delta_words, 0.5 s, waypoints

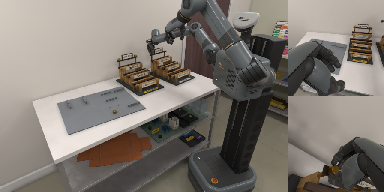R 60 511 1807, 14 99 10, -41 -4 91, 21, tips 16 29 123, 25 67 125, 6 67 125, -13 41 60. L 163 206 981, 30 85 44, 90 -10 -42, 29, tips 17 -24 123, 26 -70 125, 6 -70 124, -15 -70 121. Base. Camera 728, -1 48 88, 100 3 0

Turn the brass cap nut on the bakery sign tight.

R right 4 up 1 away 1 ccw 46 open 3t500498500i500501500m500502499r500500502 L left 1 close 1t500500500i500501500r500500500 B500500500
